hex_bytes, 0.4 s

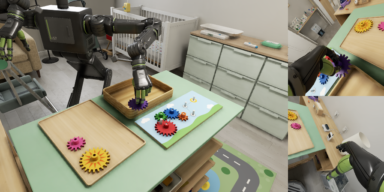R -538 320 787, 0 100 0, -18 0 -98, 96, tips 15 -12 123, 21 106 124, 4 106 125, -13 107 122, -28 104 102. L -4 481 695, 0 100 -1, -31 0 95, 15, tips 16 -30 124, 24 -60 126, 6 -60 125, -10 -43 56, -22 -42 51. Camera 605, 3 55 83, 100 -5 0

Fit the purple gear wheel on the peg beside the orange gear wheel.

80080080080080080000080080080080080080080080080080080080080080080032D7207F98018066EEFFF7EE80D801800800800800800800800800800800800800
